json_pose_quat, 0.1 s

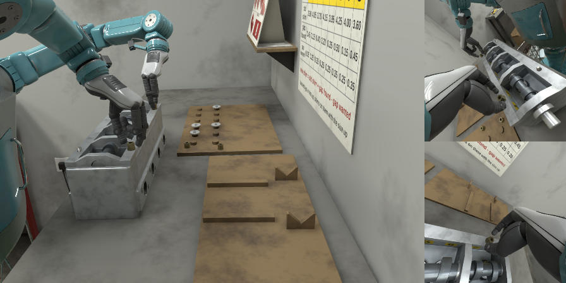R 456 -51 154, 0 0 -100, 82 -58 0, 13, tips 15 27 124, 15 66 125, 6 44 74. L 497 232 154, 0 0 -100, 14 99 0, 13, tips 16 -27 124, 15 -67 125, 6 -42 72. Base. Camera 552 -779 430, 10 92 -38, 99 -12 -4
{"right": {"position": [0.456, -0.051, 0.154], "rotation": [0.002, 0.888, 0.461, 0.001], "gripper": 0.013, "thumb": [0.015, 0.027, 0.124], "index": [0.015, 0.066, 0.125], "middle": [0.006, 0.044, 0.074]}, "left": {"position": [0.497, 0.232, 0.154], "rotation": [0.001, 0.070, 0.998, -0.002], "gripper": 0.013, "thumb": [0.016, -0.027, 0.124], "index": [0.015, -0.067, 0.125], "middle": [0.006, -0.042, 0.072]}, "base": [0.000, 0.000, 0.000]}

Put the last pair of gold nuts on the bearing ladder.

{"right": {"position": [0.457, -0.051, 0.174], "rotation": [0.002, 0.851, 0.525, 0.001], "index": [0.014, 0.067, 0.125], "middle": [0.006, 0.044, 0.073]}, "left": {"position": [0.497, 0.232, 0.173], "rotation": [0.003, -0.008, 1.000, 0.000], "gripper": 0.012, "thumb": [0.016, -0.026, 0.125], "index": [0.015, -0.068, 0.125], "middle": [0.006, -0.043, 0.073]}}
